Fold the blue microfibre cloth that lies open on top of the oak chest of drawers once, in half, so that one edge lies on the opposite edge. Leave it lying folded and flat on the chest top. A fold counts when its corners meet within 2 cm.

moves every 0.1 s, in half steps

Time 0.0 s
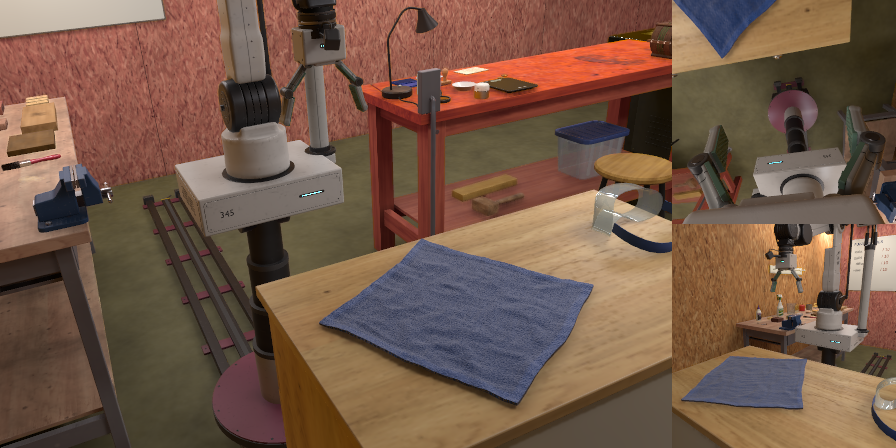C525 R488568507500600500409500458126e437474620

R500500500500500500490
R503512482500496500500
R504532455500490500477
R505554423500482500500
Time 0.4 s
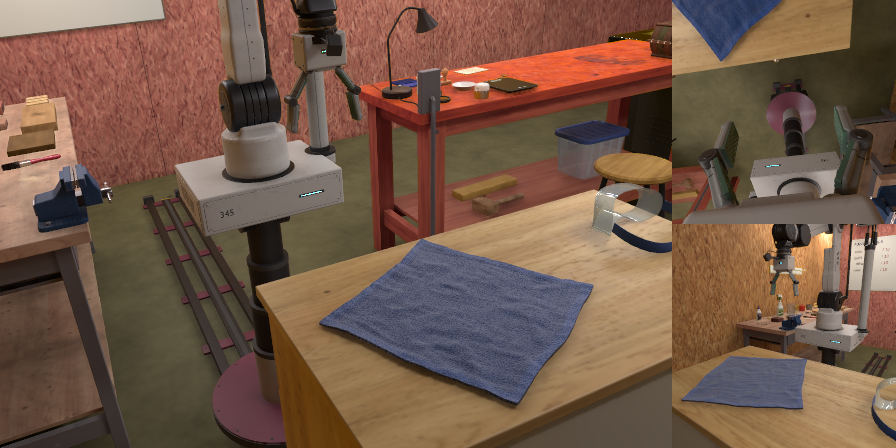C525 R489571503500600500411500455103e438474617

R506568404501478498481
R507574396501476498500
R508576392501476498480
R509576390500474500500
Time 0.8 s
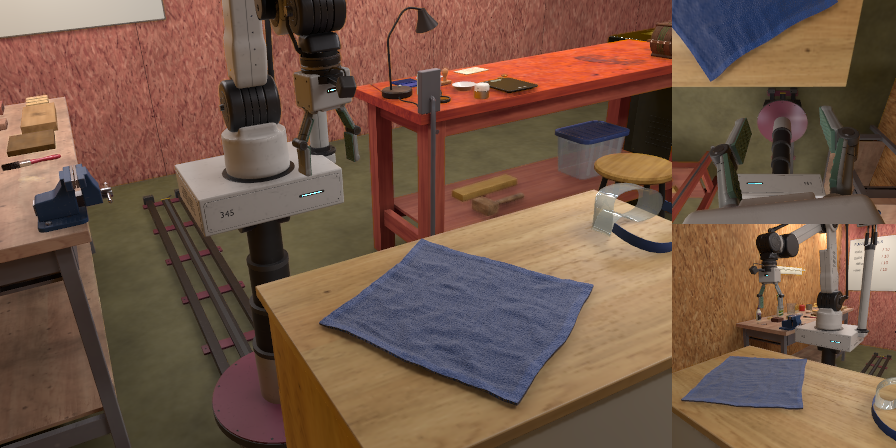C525 R490583485501600501418502443078e446477598

R509576390500474500480
R508576392500474500500
R508576392500474500478
R506576391501474498500
